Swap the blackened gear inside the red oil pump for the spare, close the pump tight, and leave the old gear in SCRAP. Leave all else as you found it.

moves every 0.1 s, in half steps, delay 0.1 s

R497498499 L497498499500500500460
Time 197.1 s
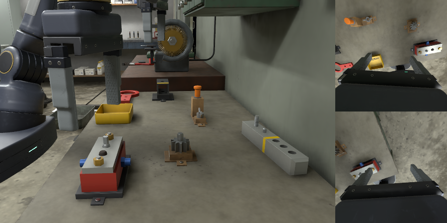C517 R475530340500600500474500403110e398456347 L492510448500600500474500403110e420452481

R496488491 L494504495500510500460
R492472478 L490510485500524500460
R488452462 L482522471500548500500
R485436450 L472534456500570500460
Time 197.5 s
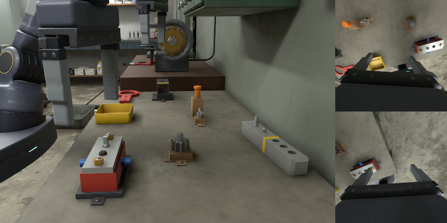C517 R474525336500600500474500403110e396456346 L490512445500600500458500409092e420452481

R485438450 L465542446500588500460
R488454465 L465544442500594500460
R491474480 L465546442500596500471
R496488491 L462548438500600500500
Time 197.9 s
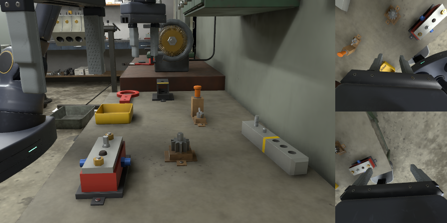C517 R471515327500600500474500403110e395455344 L482523432500600501408500461034e421452480

R497496499 L461548440498600501500
L465546442498596501500
L465546442498596501500
L464546440499598498500
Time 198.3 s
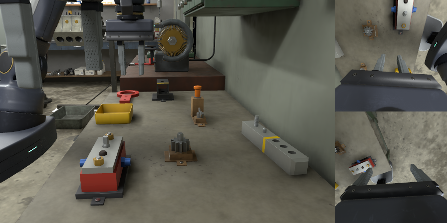C517 R471514327500600500474500403110e395455344 L476532421499600500402499521034e425454478

L464548440499598498500
L465550442500598500500
L465554446500600500500
L469558451498600501500
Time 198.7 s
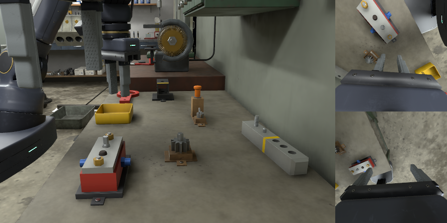C517 R471514327500600500474500403110e395455344 L469542409500600501439499579034e432457473

L474558459498592501500
L482556471500578500500
L489548484499558498500
L495536496499532498500
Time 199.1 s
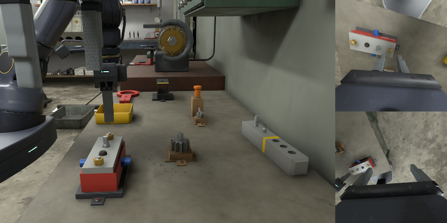C517 R471515327500600500474500403110e395455344 L465554403500600500490500600034e439462469

L497524502500514500500
hold
hold
hold
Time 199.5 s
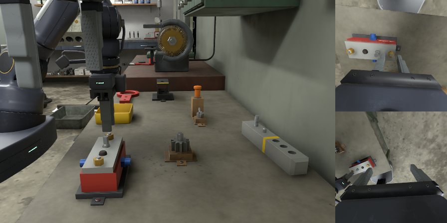C517 R471514327500600500474500403110e395455344 L465557403500600501496499600034e441463468

hold
hold
hold
R497498502 L498498501
hold
hold
L498498501
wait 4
L497512499500500500494
L497526499
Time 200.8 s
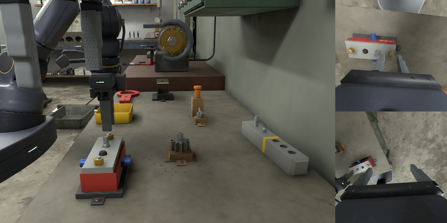C517 R471514328500600500474500403110e394455344 L465558403500600501496499600034e441464468

L497532499
L498528501
L498516501
hold
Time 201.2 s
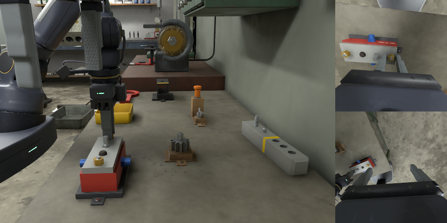C517 R471514328500600500474500403110e394455344 L465563403500600501496499600028e443465467

hold
L498498501499502498472
hold
hold
hold
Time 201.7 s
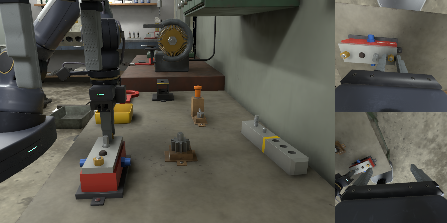C517 R471514328500600500474500403110e394455344 L465563403500600500497500600020e443465467

hold
hold
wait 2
L498500501500452500500
L498500501500404500500
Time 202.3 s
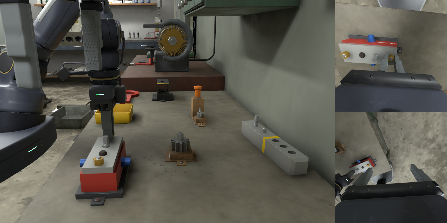C517 R471514328500600500474500403110e394455344 L465563402500600500495500600016e442465466

L498500501500378500500
L498500501500380500500
R498498501 L499500503500380500500
L498500504500380500500
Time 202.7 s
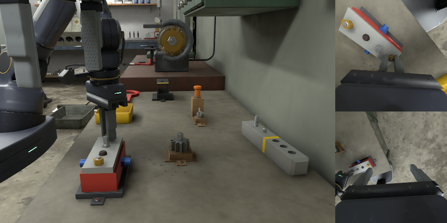C517 R471514328500600500474500403110e394455344 L465563402500600500423500564016e438461462

L498500504500378500500
L498500504500380500500
L498500504500380500500
L497500502500378500500
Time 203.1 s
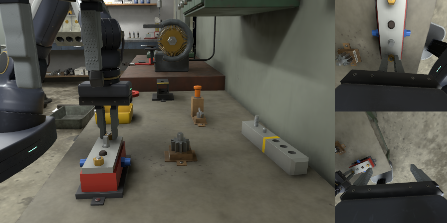C517 R471514327500600500474500403110e394455344 L465563402500600500401500484016e433458457

L497500502500378500500
L497500502500380500500
L497500502500380500500
L497500502500378500500
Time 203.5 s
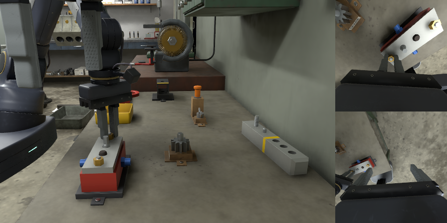C517 R471514327500600500474500403110e394455344 L465563402500600500448500415016e428456452

L497500502500380500500
L497500502500378500500
L497500502500378500500
L497500502500380500500
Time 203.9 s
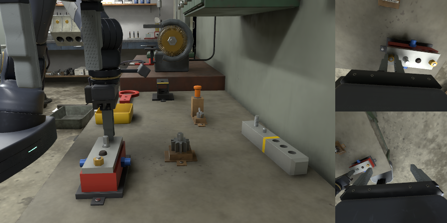C517 R471514327500600500474500403110e394455344 L465563402500600500541500409016e422455446

L497500502500382500500
L496500501500378500500
L496500501500378500500
L496500501500386500512
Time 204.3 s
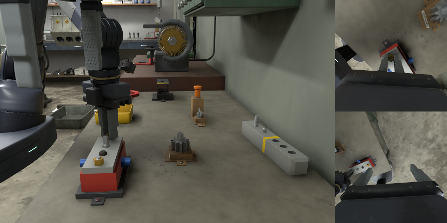C517 R471514327500600500474500403110e395455344 L465563403500600500595500470016e416454439

L497500499500426500500
hold
L498500501500496500500
hold
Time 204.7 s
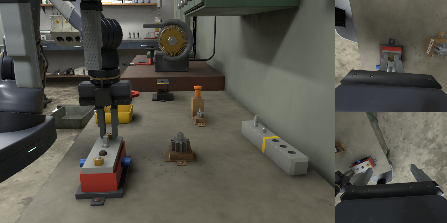C517 R471514327500600500474500403110e395455344 L465563402500600500600500503028e413455435

L498498501
L498498501500510500500
L498498501500550500500
L499498503500592500500
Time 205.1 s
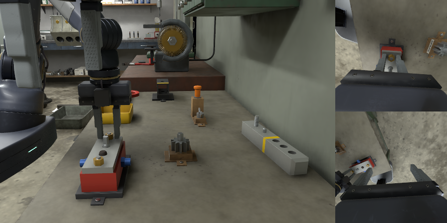C517 R471514327500600500474500403110e395455344 L465563402500600500600500497028e414455437

L499498503500618500500
L498500501500624500500
L498500501500626500500
L498498501500626500500
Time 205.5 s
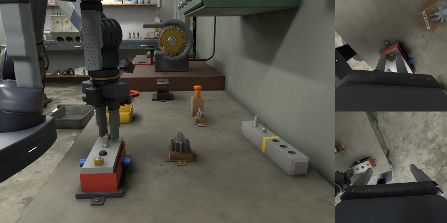C517 R471514327500600500474500403110e394455344 L465563402500600500567500426028e420454444

L498498501500624500500
L498498501500620500500
L498500501500624500500
L498500501500626500500
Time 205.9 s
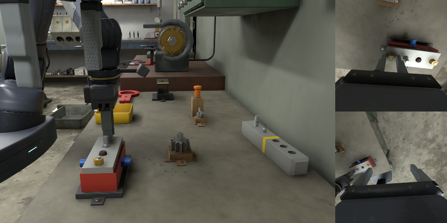C517 R471514327500600500474500403110e394455344 L465563402501600500486500401028e426455451

L498498501501624502500
L498498501501624502500
L498498501500620500500
L498500501498624501500
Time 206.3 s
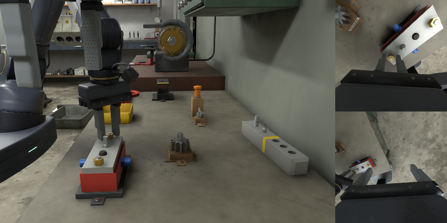C517 R471514327500600500474500403110e394455344 L465563402500600500410500457028e432458456

L498500501500624500500
L498500501500624500500
L498498501500624500500
L499498503500622500500
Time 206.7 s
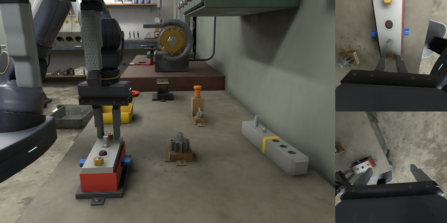C517 R471514327500600500474500403110e394455344 L465563402500600500409500542028e437461461

L498500501500622500500
L498500501500624500500
L498500501500624500500
L498498501498622501500
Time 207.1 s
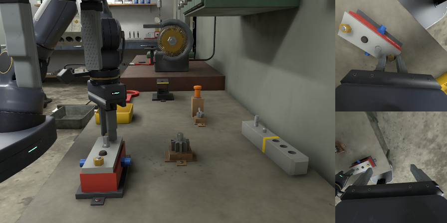C517 R471514327500600500474500403110e394455344 L465563403500600500464500593028e442464466

L498498501500622500500
L498498501500614500472
L498500501500574500500
L498500501500530500500
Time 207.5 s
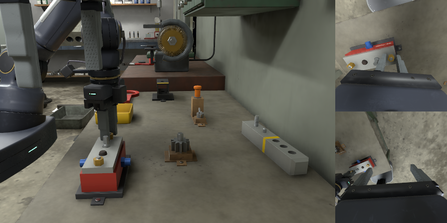C517 R471514328500600500474500403110e394455344 L465563403500600500546500589028e446468470

hold
hold
hold
L498498501500490500500
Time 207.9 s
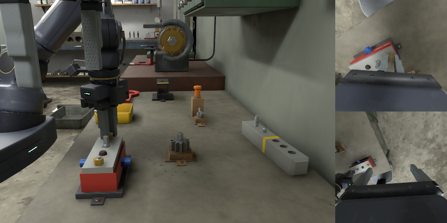C517 R471514328500600500474500403110e394455344 L465563403500600500549500587016e446468470

L498498501500450500500
L498498501500406500500
L498498501500382500500
L498498501500376500500
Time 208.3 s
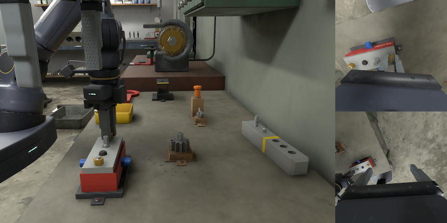C517 R471514327500600500474500403110e394455344 L465563402500600500507500600016e443465467

L498498501500376500500
L498498501500376500500
L498498501500376500500
L498498501502374499500
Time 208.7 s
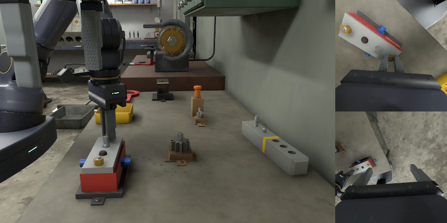C517 R471514327500600500474500403110e394455344 L465563402500600500429500570016e438462463

L497498502502376499500
L497498502502378499500
L497498502500378500500
L497498502500378500500
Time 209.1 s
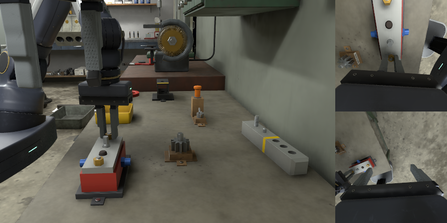C517 R471514327500600500474500403110e394455344 L465563402500600500402500480016e433458458

L497498502500374500500
L497498502500376500500
L497498502500376500500
L497498502500378500500
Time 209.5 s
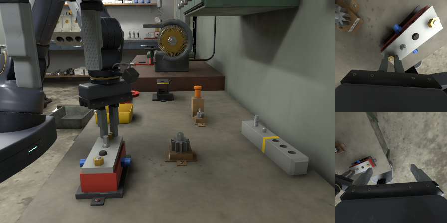C517 R471514327500600500474500403110e394455344 L465563402500600500444500417016e428456453

L497498502500376500500
L497498502500376500500
L497498502500376500500
L497498502500376500500
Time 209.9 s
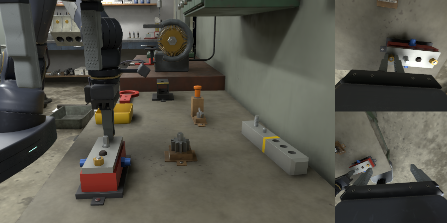C517 R471514327500600500474500403110e394455344 L465563402500600500536500407016e422455447

L497498502500374500500
L497498502500378500500
L497498502500376500500
L497498502500386500512
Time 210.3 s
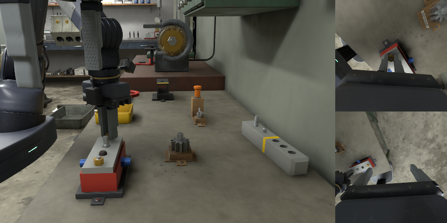C517 R471514327500600500474500403110e394455344 L465563403500600500591500459016e416454439

L498498501500426500500
L498498501500468500500
hold
hold
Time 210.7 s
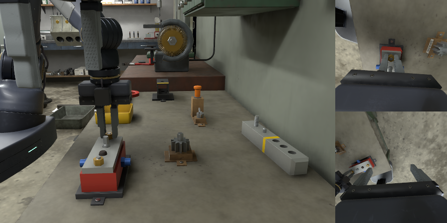C517 R471514327500600500474500403110e394455344 L465563403500600500600500502027e414455436

hold
hold
hold
L498500501500548500500
L498500501500596500500
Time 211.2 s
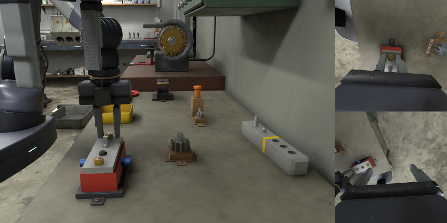C517 R471514327500600500474500403110e395455344 L465563402500600500600500491028e414455437

L498498501500622500500
L498498501500626500500
L498498501500624500500
L499500503500622500500
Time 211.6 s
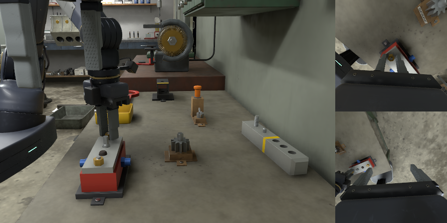C517 R471514327500600500474500403110e395455344 L465563402500600500558500418028e421454445

L499498503500622500500
L497498502500622500500
L498498501500626500500
L498500501500624500500
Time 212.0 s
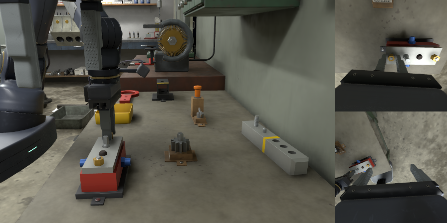C517 R471514327500600500474500403110e394455344 L465563403500600500464500407028e426455451

L498500501500624500500
L498500501500624500500
L498498501500624500500
L498498501500624500500
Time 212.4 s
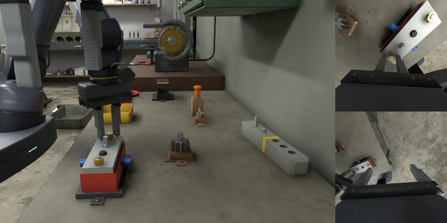C517 R471514327500600500474500403110e394455344 L465563402500600500409500458028e432458457

L498498501500622500500
L498500501500622500500
L498500501500624500500
L498500501500624500500
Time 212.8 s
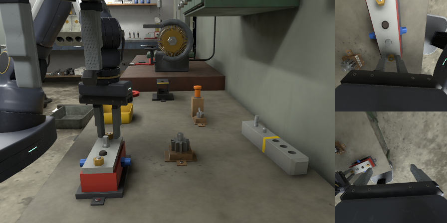C517 R471514327500600500474500403110e394455344 L465563403500600500409500541028e437461462

L498498501500624500500
L498498501500622500500
L498498501500622500500
L498500501500626500500
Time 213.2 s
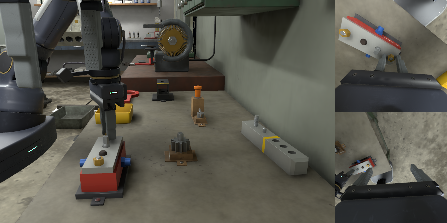C517 R471514328500600500474500403110e394455344 L465562403500600500484500599028e442464466

L498500501500622500500
L498500501500616500472
L498498501500574500500
L498498501
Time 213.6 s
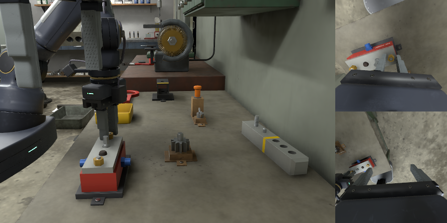C517 R471514328500600500474500403110e394455344 L465563403500600501546500589028e446468470

hold
hold
hold
L498500501500492500500
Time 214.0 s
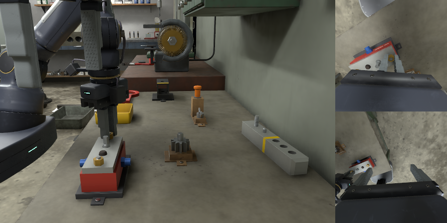C517 R471514328500600500474500403110e394455344 L465562403500600501548500588016e446468470

L498500501499452498500
L498500501499408498500
L498500501500382500500
L498500501500376500500
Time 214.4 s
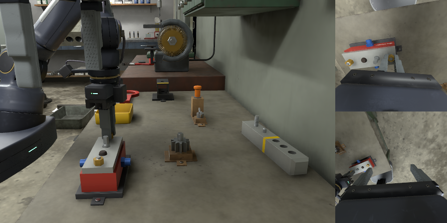C517 R471514327500600500474500403110e394455344 L465562402500600500496500600016e443465467

L498500501500378500500
L498500501500376500500
L499500503500374500500
L499500503500378500500
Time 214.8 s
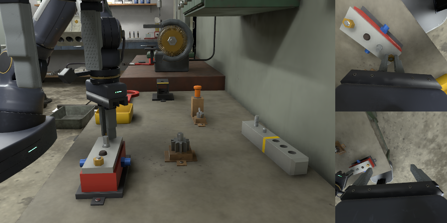C517 R471514327500600500474500403110e395455344 L465562402500600500421500562016e438462463

L498500504500376500500
L498500504502376499500
L498500504502374499500
L498500504500376500500
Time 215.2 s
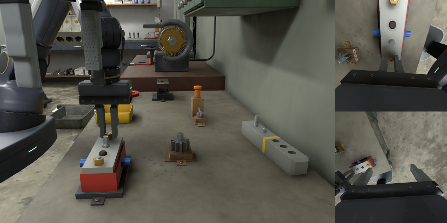C517 R471514327500600500474500403110e395455344 L465562402500600500402500480016e433458458

L497500502500376500500
L497500502500378500500
L497500502500376500500
L497500502501378502500
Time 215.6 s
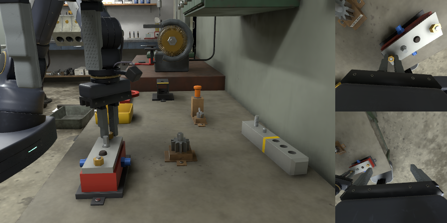C517 R471514327500600500474500403110e394455344 L465562402500600499454500411016e428456453

L497500502501378502500
L497500502500376500500
L497500502500374500500
L497500502500376500500
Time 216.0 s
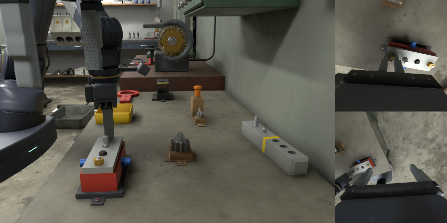C517 R471514327500600500474500403110e395455344 L465562402500600500538500407016e422454447

L496500501500378500500
L496500501501376502500
L496500501500376500500
L496500501500386500512
